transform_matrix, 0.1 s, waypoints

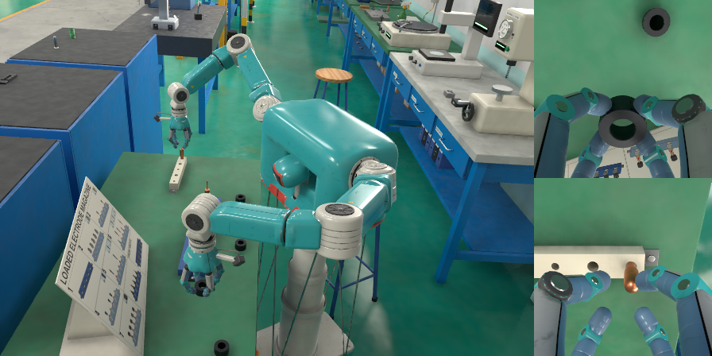R 261 -587 101, 0 2 -100, -97 -25 -1, 32, tips 0 -23 123, 22 0 123, 0 23 123, -22 0 123. L 513 238 154, 0 -1 -100, 0 100 -1, 29, tips 0 21 123, 21 0 122, 0 -22 123, -21 0 123. Base. Camera 820 982 936, -46 -73 -51, -87 50 7
right matrix: 0.254 -0.967 0.002 0.261 -0.967 -0.254 0.015 -0.587 -0.014 -0.006 -1.000 0.101; gripper: 0.032; thumb: 0.000 -0.023 0.123; index: 0.022 0.000 0.123; middle: 0.000 0.023 0.123; ring: -0.022 0.000 0.123
left matrix: -1.000 -0.005 0.000 0.513 -0.005 1.000 -0.008 0.238 0.000 -0.008 -1.000 0.154; gripper: 0.029; thumb: 0.000 0.021 0.123; index: 0.021 0.000 0.122; middle: 0.000 -0.022 0.123; ring: -0.021 0.000 0.123
base: 0.000 0.000 0.000

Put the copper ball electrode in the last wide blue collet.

right matrix: 0.254 -0.967 0.002 0.257 -0.967 -0.254 0.015 -0.593 -0.014 -0.006 -1.000 0.095; gripper: 0.031; index: 0.021 0.000 0.122; middle: 0.000 0.022 0.123; ring: -0.023 0.000 0.123
left matrix: -1.000 0.005 0.003 0.512 0.005 1.000 -0.009 0.238 -0.003 -0.009 -1.000 0.155; gripper: 0.015; thumb: -0.001 0.002 0.113; index: -0.002 0.000 0.109; middle: -0.006 0.005 0.108; ring: 0.007 0.000 0.107
base: 0.000 0.000 0.001
